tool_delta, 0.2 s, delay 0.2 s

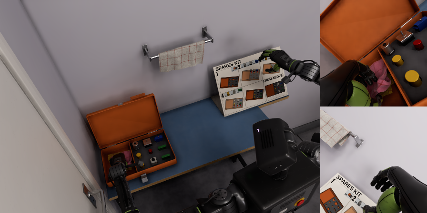R 394 799 1033, -37 71 60, -38 -71 60, 46, tips 15 16 125, 21 77 125, 4 77 125, -13 78 122, -28 80 109. L -353 1112 728, -7 98 19, 28 20 -94, 30, tips 15 -24 124, 21 -70 125, 4 -70 125, -12 -70 121, -28 -72 109. Base. Camera 1152, -10 69 71, 99 15 0

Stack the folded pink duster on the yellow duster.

R500500500500500500501t500500500i500501500l500500500 L500504476488499501501t500500500i500499501m500500500r500500500l500500500 B500500500
